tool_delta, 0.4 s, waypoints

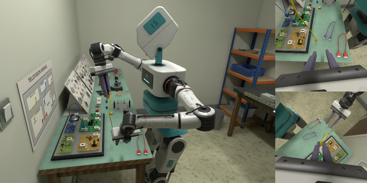R -164 396 946, 21 96 -17, -64 0 -77, 13. L -71 608 793, -18 82 55, 95 0 32, 42. Base. Camera 1565, 1 37 93, 100 -2 0

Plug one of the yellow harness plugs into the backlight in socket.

R538503526486514541487 L489494518500500500500 B500500500
